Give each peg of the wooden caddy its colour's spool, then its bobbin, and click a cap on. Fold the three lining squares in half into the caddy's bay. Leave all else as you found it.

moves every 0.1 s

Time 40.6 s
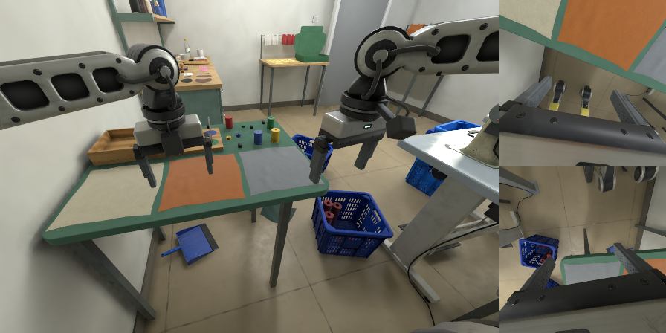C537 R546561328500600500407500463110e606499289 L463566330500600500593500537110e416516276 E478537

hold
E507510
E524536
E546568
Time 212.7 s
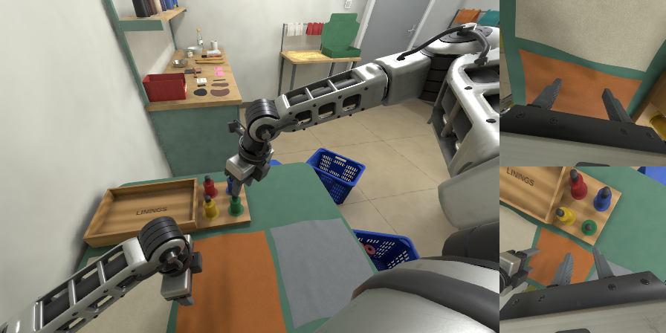C542 R495595333478597511562505578037e574518327 L463631289500600500482500598077e410583241 E472542

R515516476502483502504 L500503500500501500496
R513517476501483502500 L500503500
R512517476501482502500 L500502500500500501495
R511517475501482502500 L500502500
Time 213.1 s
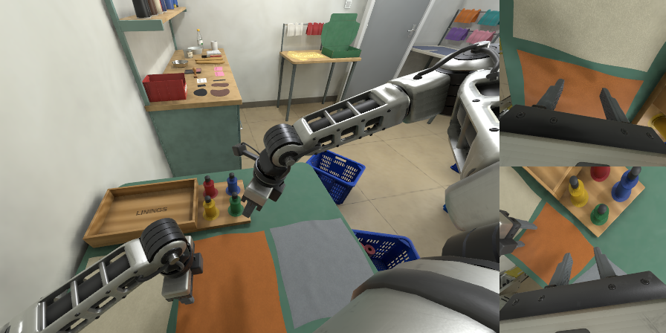C542 R500601324474596508542504591041e582522324 L463632289500600500483500599068e410583241 E472542

R512518475501483502500e514515493 L500503500500500500495
R512518476502483502500e513515493 L500503500
R511518475502482502503e513516493 L500503500500501500496
R511517475501482502500e513515493 L500502500
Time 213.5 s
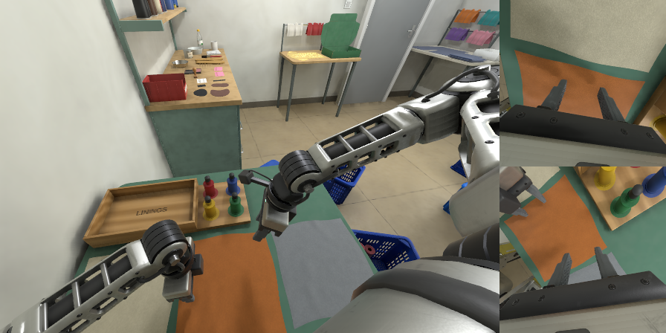C542 R505609313469595503516503599044e588529322 L463633289500600500484500599059e410583240 E472542

R511518476501483502500e513518491 L500503500500500500495e500502500
R511519476502483502500e510516492
R509521477501483502500e506513495 L500503500500500500496
R505527481501488501500e498516500 L500503500
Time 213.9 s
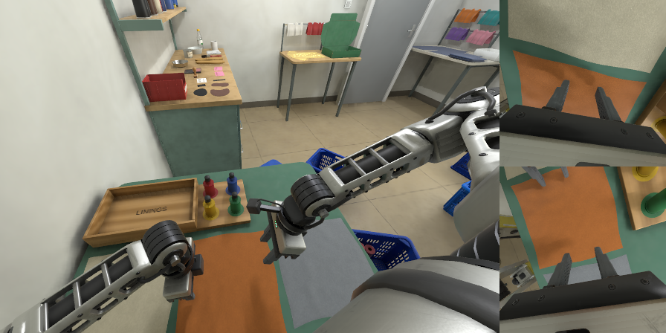C542 R510617303467594496490501600044e592535319 L463634289500600500484500599050e410583240 E472542

R502532484501493500500e493521503 L500503500500500500496
R499532488500497500500 L500502500
R497528492 L500502500
R497521495
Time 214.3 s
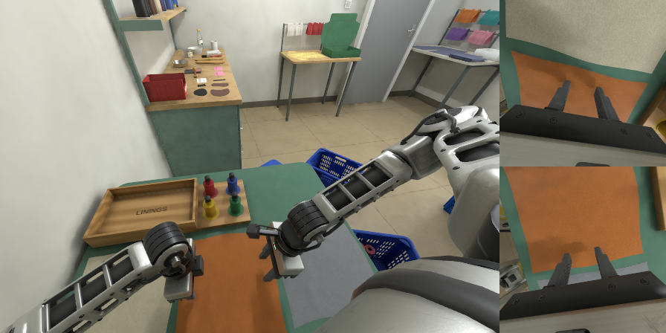C542 R509632297467594494484500599044e588543320 L463635289500600500484500599046e410583240 E472542

R498514497 L500501500500501500500
R499507499
hold
hold
hold
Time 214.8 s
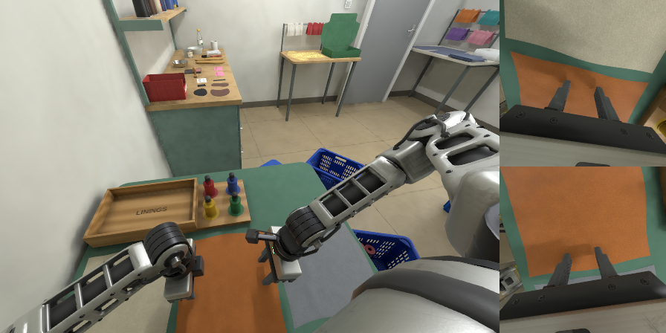C542 R509634297467594494484500599044e586546321 L463635289500600500484500599046e410583240 E472542

Le509512492
Le519523484
Le525525481
Le527522482
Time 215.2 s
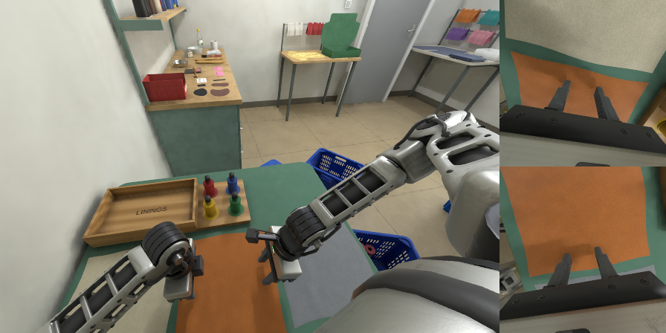C542 R509634297467594494484500599044e586546321 L463635289500600500485500599046e417591235 E472542

Le529520483
Le531519484
Le533517485
Le532513487
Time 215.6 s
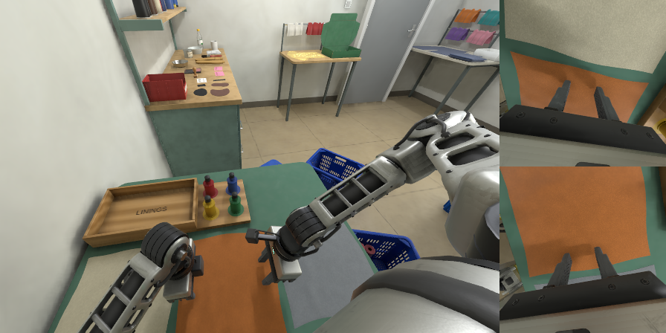C542 R509634297467594494484500599044e586546321 L463635289500600500484500599046e430599228 E472542

hold
hold
hold
hold
E514506
